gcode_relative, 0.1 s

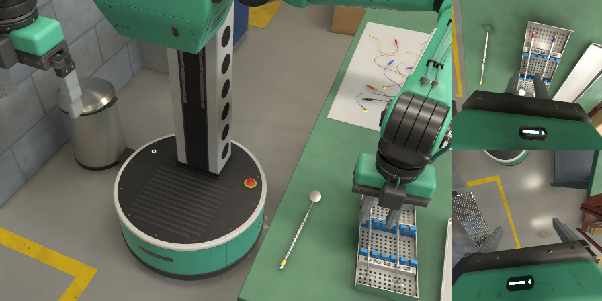R 598 115 284, 0 0 -100, 0 100 0, 110. L 440 613 76, 0 0 -100, -14 99 0, 32. Camera 952 558 674, -65 -28 -70, -40 92 0

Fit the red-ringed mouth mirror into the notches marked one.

T1 G91 G1 X-0.1 Y-0.3 Z-0.1
T2 G91 G1 X-0.3 Y0.1 Z15.1 A0.0 B0.0 C0.0 S49.7
